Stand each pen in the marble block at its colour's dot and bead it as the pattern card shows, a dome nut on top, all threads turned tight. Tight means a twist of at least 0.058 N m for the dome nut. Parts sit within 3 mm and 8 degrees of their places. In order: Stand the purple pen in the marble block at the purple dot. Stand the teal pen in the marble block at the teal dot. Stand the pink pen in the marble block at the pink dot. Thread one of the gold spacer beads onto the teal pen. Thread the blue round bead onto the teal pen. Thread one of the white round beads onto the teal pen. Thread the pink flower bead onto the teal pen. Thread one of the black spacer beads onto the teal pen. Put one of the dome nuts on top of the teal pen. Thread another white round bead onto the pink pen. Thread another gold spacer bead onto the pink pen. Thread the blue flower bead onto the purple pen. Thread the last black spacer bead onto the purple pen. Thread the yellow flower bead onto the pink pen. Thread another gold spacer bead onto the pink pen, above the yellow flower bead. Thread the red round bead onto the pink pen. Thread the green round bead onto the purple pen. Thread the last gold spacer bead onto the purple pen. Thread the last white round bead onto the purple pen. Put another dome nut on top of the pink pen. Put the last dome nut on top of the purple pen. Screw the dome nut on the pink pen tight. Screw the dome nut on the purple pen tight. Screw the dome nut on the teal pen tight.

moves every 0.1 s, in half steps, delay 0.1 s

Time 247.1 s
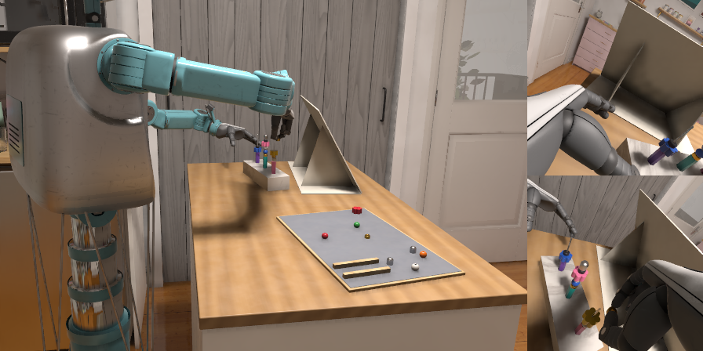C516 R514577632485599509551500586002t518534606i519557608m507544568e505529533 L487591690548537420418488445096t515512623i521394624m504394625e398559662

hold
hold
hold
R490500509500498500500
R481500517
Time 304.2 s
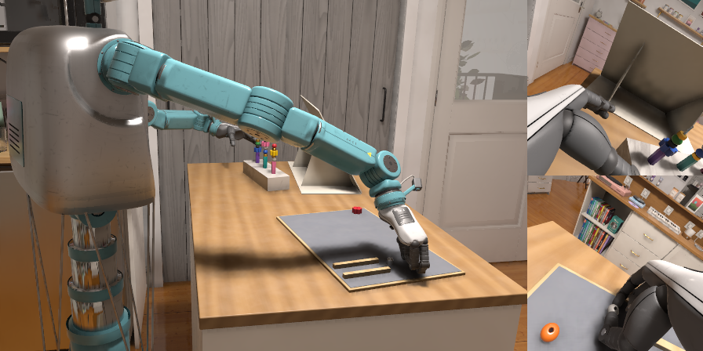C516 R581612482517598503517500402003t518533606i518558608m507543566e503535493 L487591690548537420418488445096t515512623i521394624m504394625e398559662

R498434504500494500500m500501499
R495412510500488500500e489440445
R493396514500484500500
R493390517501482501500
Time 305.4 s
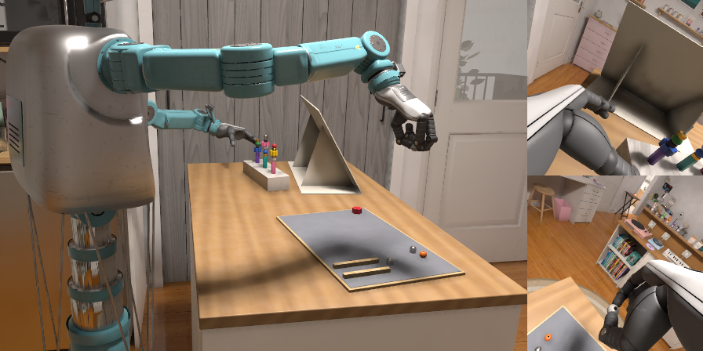C516 R577546491515598509553500415003t518533606i518558608m507544565e494511471 L487591690548537420418488445096t515512623i521394624m504394625e398559662

R478418554500474500500e500474503 Le500502500
R468450579501472501500
R460480597500472503500
R458494604500472500500
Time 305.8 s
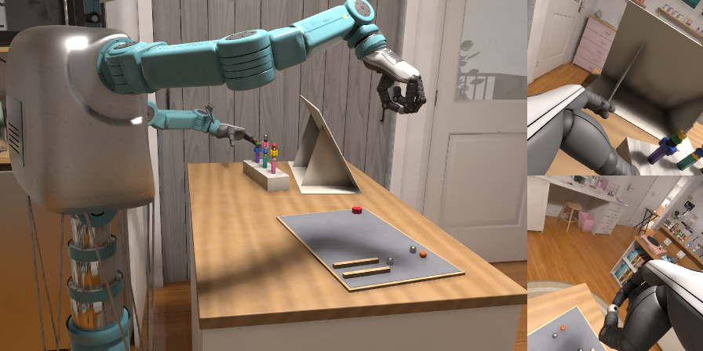C516 R571534507513598512569500427003t518533606i518558608m507544565e495508472 L487591690548537420418488445096t515512623i521394624m504394625e398559662

R457500602500472500500
R455502604501472501500
R455502604501472501500
R457500605501472501500e517488531
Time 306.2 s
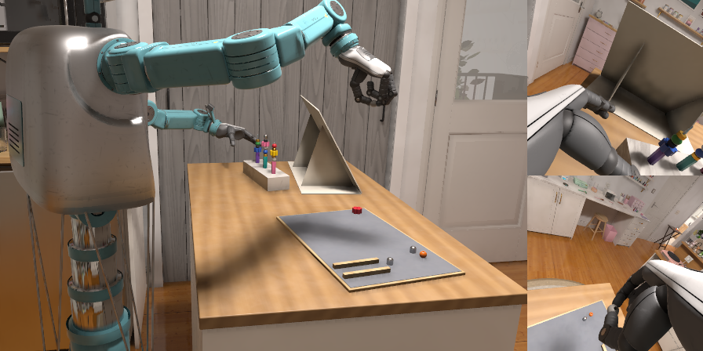C516 R561534529510598514582500443003t518533606i518558608m507544565e497507476 L487591690548537420418488445096t515512623i521394624m504394625e398559662

R457500602501472501500e519486537
R457500602500472500500e520488541
R455502604500472500500e522490550
R457500605501472501500e521488551
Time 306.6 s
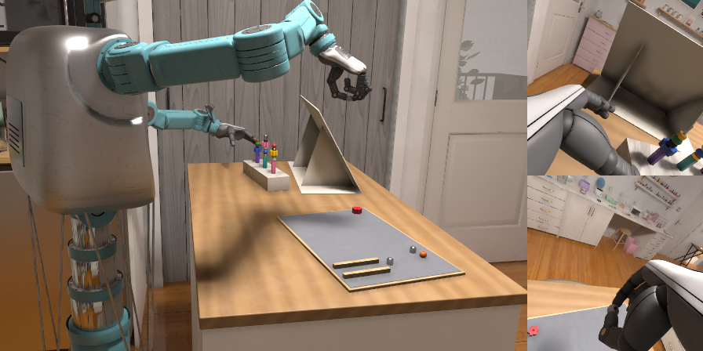C516 R551535551507599516592499461003t518533606i518558608m507544565e502505485 L487591690548537420418488445096t515512623i521394624m504394625e398559662

R457500605501472501500
R457500602500472500500
R457500602500472500500
R455500604501472501500
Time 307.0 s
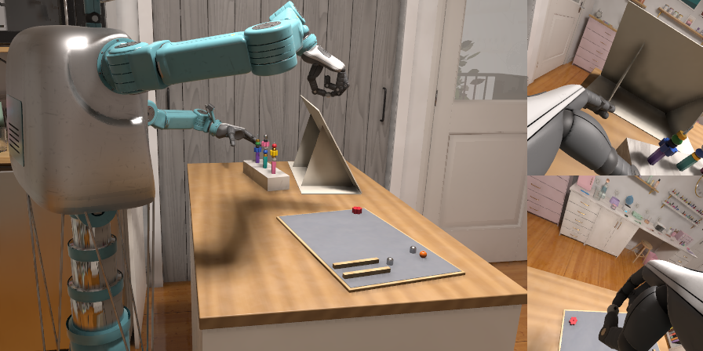C516 R541535573504599517598500481003t518533606i518558608m507544565e506503498 L487591690548537420418488445096t515512623i521394624m504394625e398559662

R455500604501472501500e510486569
R458500604500472500500
R458500604501472499500
R455500604501472501500
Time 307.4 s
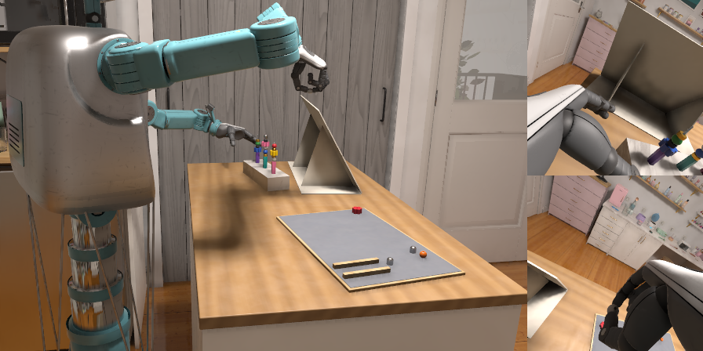C516 R531535595500599517600500502003t518533606i518558608m507544565e507501514 L487591690548537420418488445096t515512623i521394624m504394625e398559662

R457500602501472501500
R457500602501472499500e491492577
R455500604501472499500e487492579
R455498604501472499500e482496580
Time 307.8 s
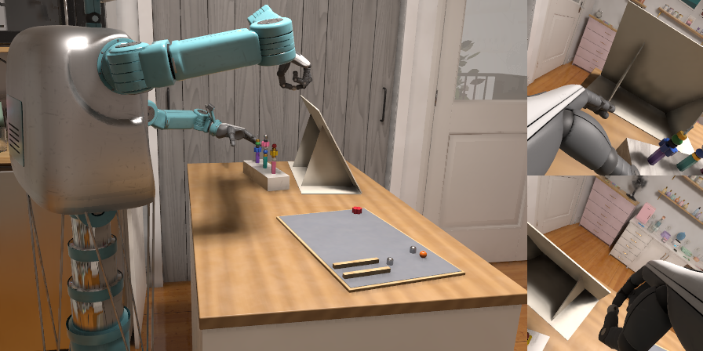C516 R522535617496599516598500522003t518533606i518558608m507544565e505499531 L487591690548537420418488445096t515512623i521394624m504394625e398559662

R457500605501472499500e477500582
R458502604501472501500e471500582
R457502602501472501500
R457506602501472499500
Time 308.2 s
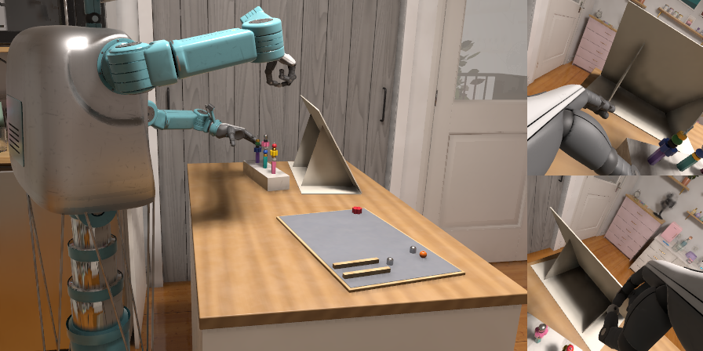C516 R512535639492599515591501542003t518533606i518558608m507544565e499499549 L487591690548537420418488445096t515512623i521394624m504394625e398559662

R459518598501470499500
R467548583501472499500
R475578562503474500500
R485598543503476500500e490552525
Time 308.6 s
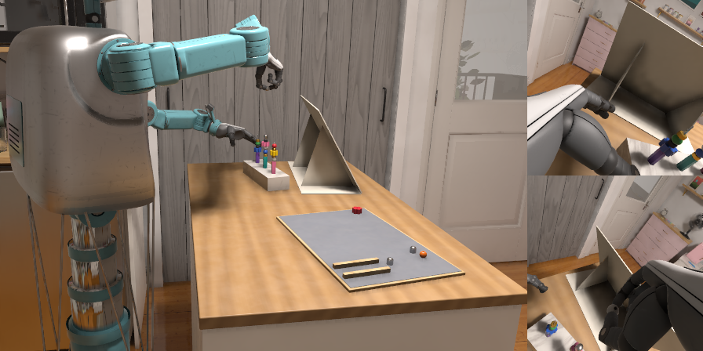C516 R504544657489599513580501560003t518533606i518558608m507544565e492506563 L487591690548537420418488445096t515512623i521394624m504394625e398559662

R490608531501478499500e493554514
R490610528501478499500
R490608528501478499500
R491592524500482500500
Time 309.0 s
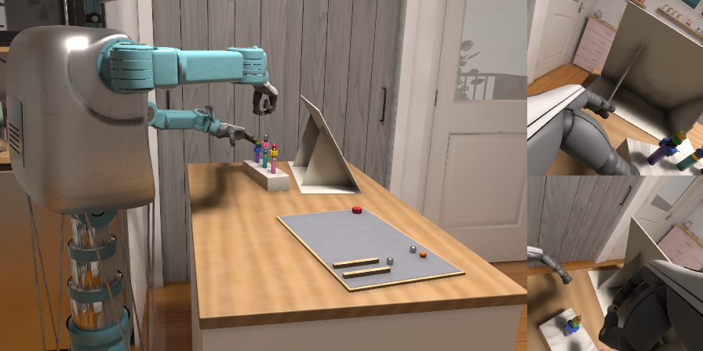C516 R501567664487599512569501572003t518533606i518558608m507544565e489518567 L487591690548537420418488445096t515512623i521394624m504394625e398559662

R495572518500486500500
R496540511
R500514503
hold
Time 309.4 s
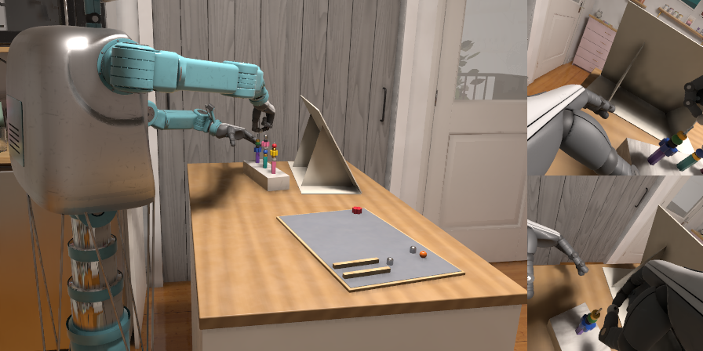C516 R500577666486598511564501577003t518533606i518558608m507544565e485524569 L487591690548537420418488445096t515512623i521394624m504394625e398559662

hold
R491502508
R484504515503500500500
R487504512
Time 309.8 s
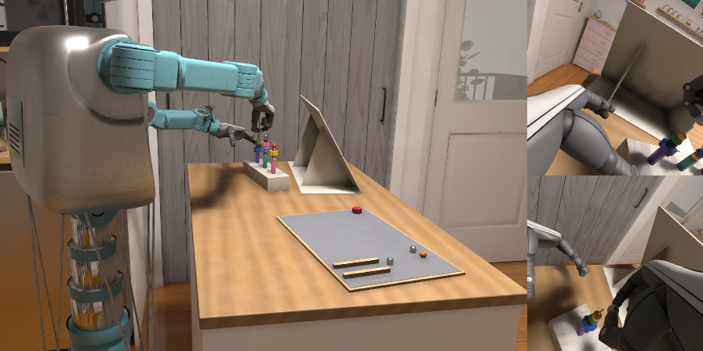C516 R498577668486598511564500576003t518533606i518558608m507544565e484525570 L487591690548537420418488445096t515512623i521394624m504394625e398559662

R496504504500500500500
R500506500
R500508500
R500506500
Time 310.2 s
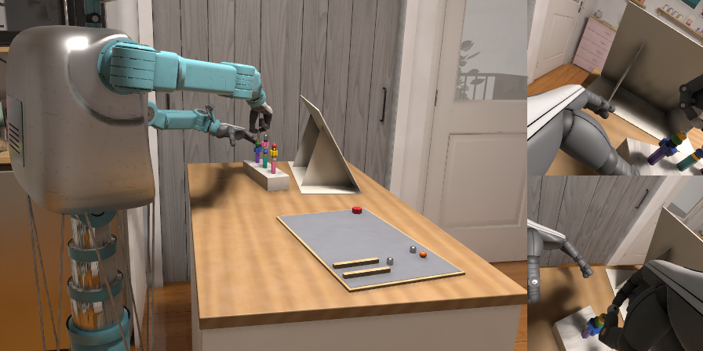C516 R498578668486598511564500576003t518533606i518558608m507544565e484525571 L487591690548537420418488445096t515512623i521394624m504394625e398559662

R500506500
Rt501502498
hold
hold
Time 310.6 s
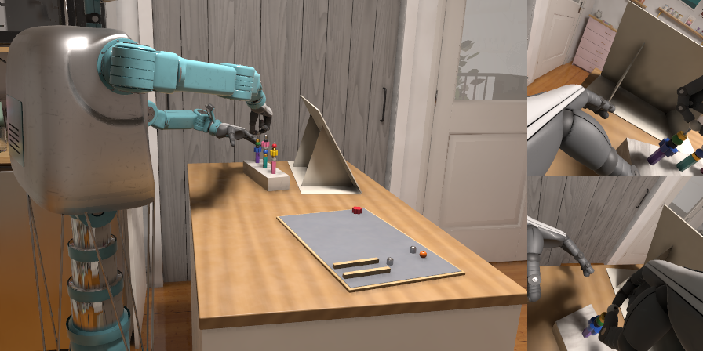C516 R498579668486598511564500576003t519533606i518558608m507544565e483526571 L487591690548537420418488445096t515512623i521394624m504394625e398559662

hold
R500512500
R499524501
R499522501
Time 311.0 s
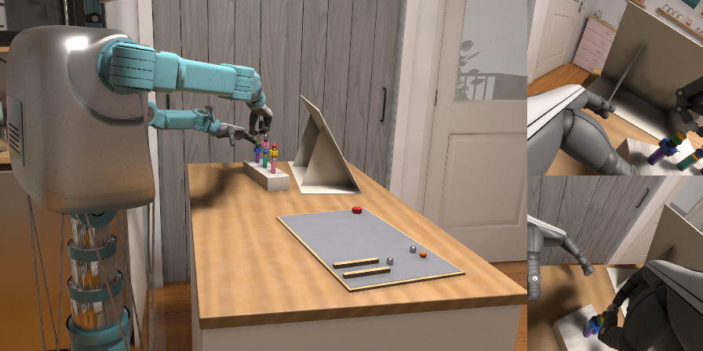C516 R498582668486598511564500576003t519533606i518558608m507544565e483527571 L487591690548537420418488445096t515512623i521394624m504394625e398559662

hold
hold
hold
Rt500501499i500498499
Rt501500500i500499500
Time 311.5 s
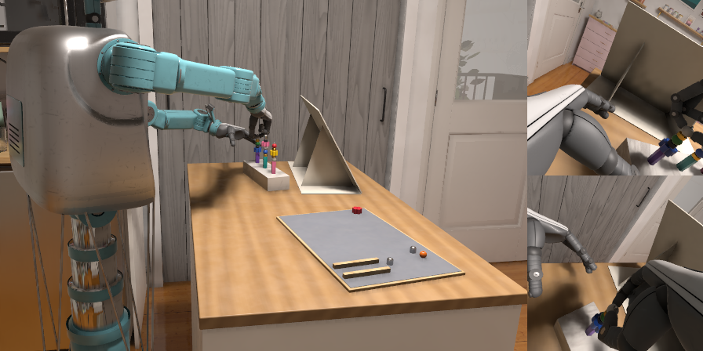C516 R498583668486598511564500577003t519533606i518558608m507544565e483528571 L487591690548537420418488445096t515512623i521394624m504394625e398559662

Rt500499500i500501500
Rt500498500i500502499
Rt500497500i500502499
Rt500497500i500503500
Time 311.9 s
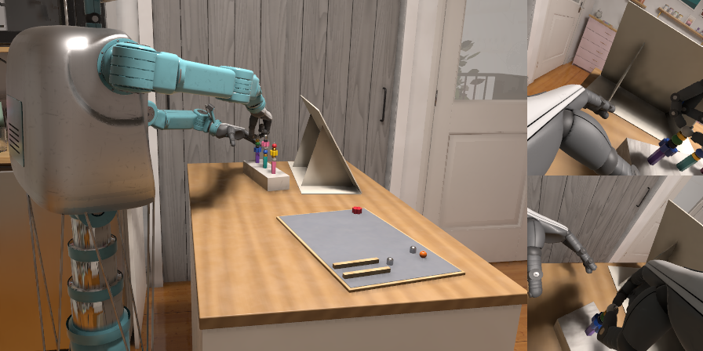C516 R498583668486598511564500576006t519532606i518560608m507544565e483528571 L487591690548537420418488445096t515512623i521394624m504394625e398559662

Rt499495500i499506500m500499504
Rt498497500m500500506
Rm500499507
Rm499500506
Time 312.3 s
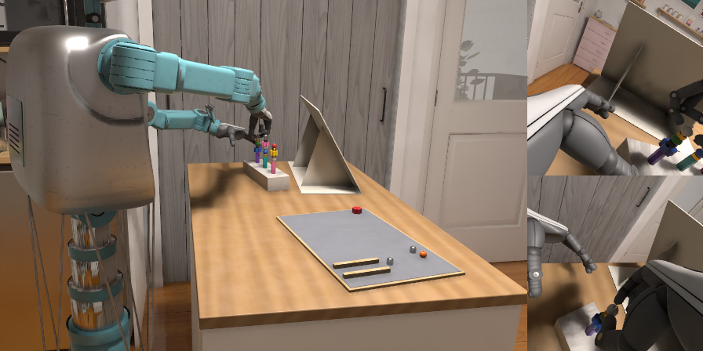C516 R498583668486598511564500576013t518527606i517566608m507544569e483528571 L487591690548537420418488445096t515512623i521394624m504394625e398559662

R500486500
R500460500e509472498
R500438500m500500501
R500430497
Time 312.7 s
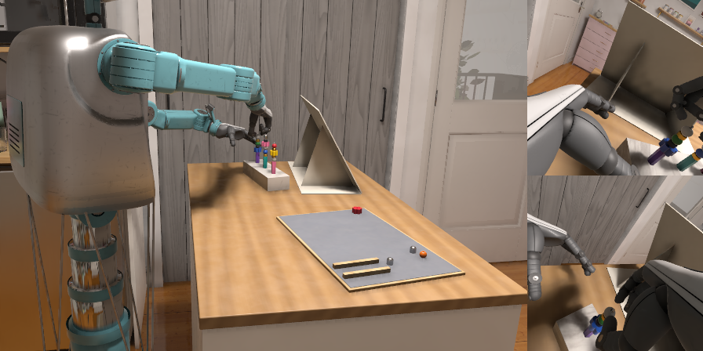C516 R498577668487598512564500576013t517527606i517567608m506543574e484523571 L487591690548537420418488445096t515512623i521394624m504394625e398559662

R504442489500506500500
R510464475500518500500
R514486461500528500500
R516496454500534500500
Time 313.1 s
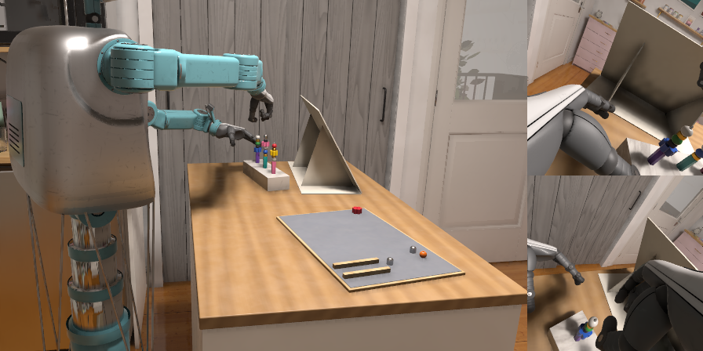C516 R499567665488598513571500571013t517527606i517567608m506543574e489518566 L487591690548537420418488445096t515512623i521394624m504394625e398559662

R516500451499538501500
R517502450499538501500
R517502450500538500500e519488476
R517502447500538500500
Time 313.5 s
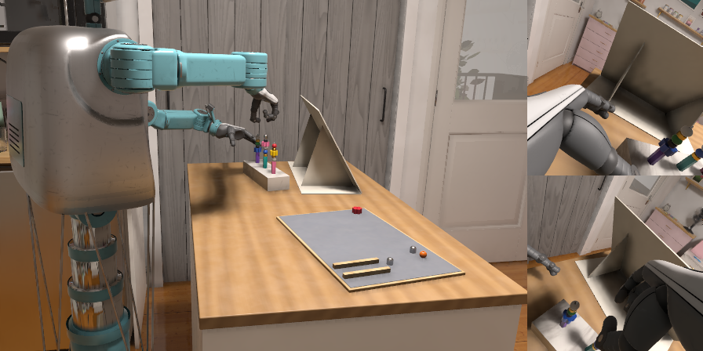C516 R503567654491598516587500549013t517527606i517567608m506543574e494517560 L487591690548537420418488445096t515512623i521394624m504394625e398559662

R521504442499534501500
R526510429499530501500
R529516415497528500500
R533520404499528499500e534504433
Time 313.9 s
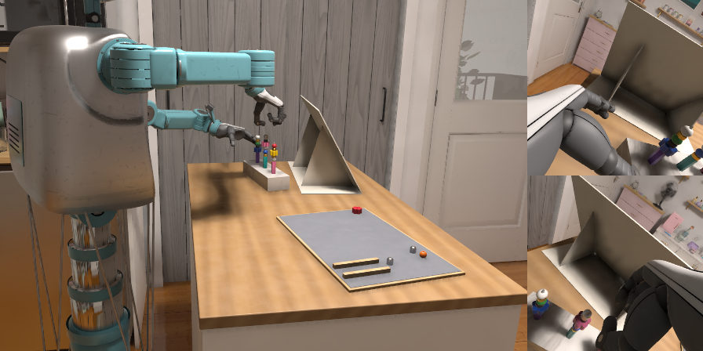C516 R508568641495598518597500526013t517527606i517567608m506543574e500517551 L487591690548537420418488445096t515512623i521394624m504394625e398559662

R536522402500528500500e531504430
R536522402499528501500e527506428
R536522399499528501500e523508426
R536524399499528501500e519508427
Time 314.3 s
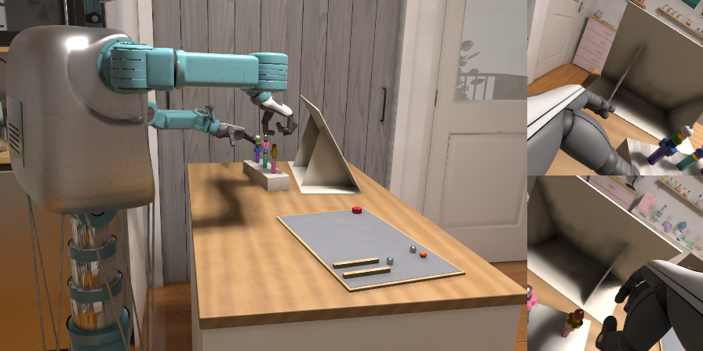C516 R516573620499598518600500505013t517527606i517567608m506543574e506518536 L487591690548537420418488445096t515512623i521394624m504394625e398559662

R536524399499528501500
R534524400497528500500
R534522400497528500500
R534522400499530501500e502506429
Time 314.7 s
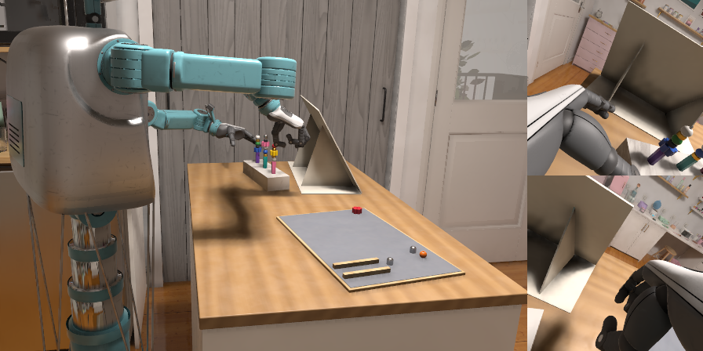C516 R524578598503598518599500484013t517527606i517567608m506543574e508521520 L487591690548537420418488445096t515512623i521394624m504394625e398559662

R537522400500530500500e499502429
R537522400500528500500e495506427
R534524400499528501500e492506430
R534522400499528501500e489502433
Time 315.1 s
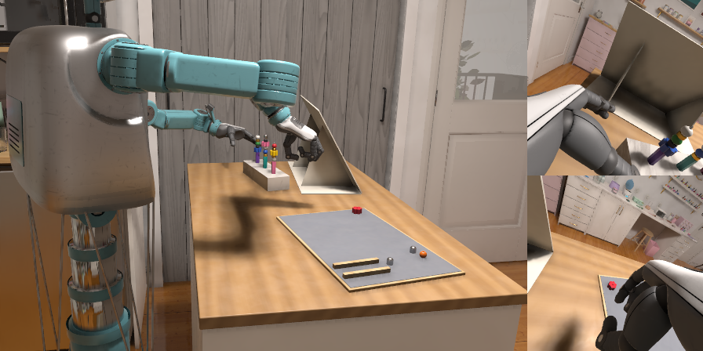C516 R532582577506598517593500464013t517527606i517567608m506543574e507522504 L487591690548537420418488445096t515512623i521394624m504394625e398559662

R536522399499530499500e486502435
R537522400499530499500e483504438
R536522402500528500500e481502442
R536522402500528500500
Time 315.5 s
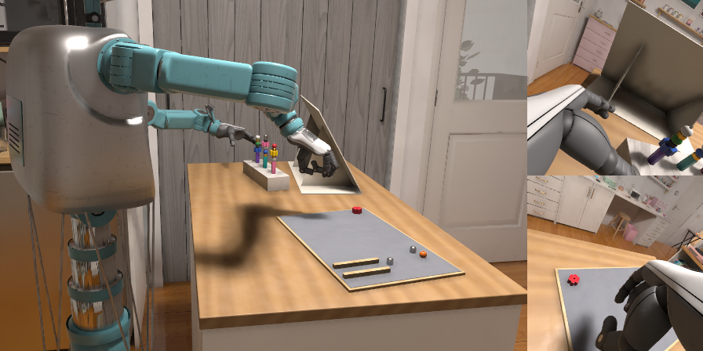C516 R540587555510598515583500444013t517527606i517567608m506543574e504522490 L487591690548537420418488445096t515512623i521394624m504394625e398558662

R536522399500528500500
R536522399500528500500
R534522400500530500500
R536522402499530499500
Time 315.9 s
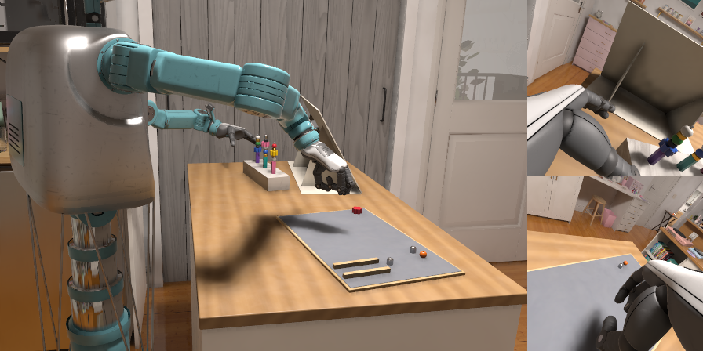C516 R548592534513598513570500428013t517527606i517567608m506543574e499523480 L487591690548537420418488445096t515512623i521394624m504394625e398559662

R537522400497528500500
R537522400499528501500
R534522400500530500500e488494481
R534524400500530500500
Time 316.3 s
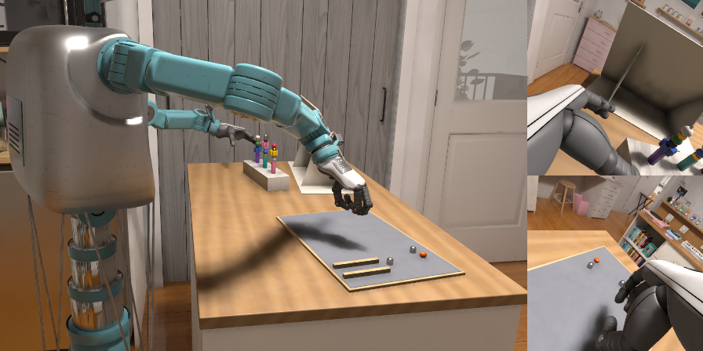C516 R556597512514599509553500415013t517527606i517567608m506543574e496523474 L487591690548537420418488445096t515512623i521394624m504394625e398559662

R534524409499532499500
R529526418499534499500
R524528436500534500500
R519526449500532500500
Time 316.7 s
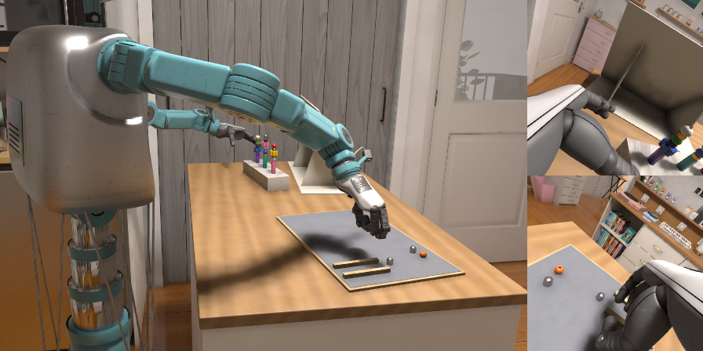C516 R563602493516598505531500405013t517527606i517567608m506543574e496524475 L487591690548537420418488445096t515512623i521394624m504394625e398559662

R512520468499524499500
R505508485
hold
hold
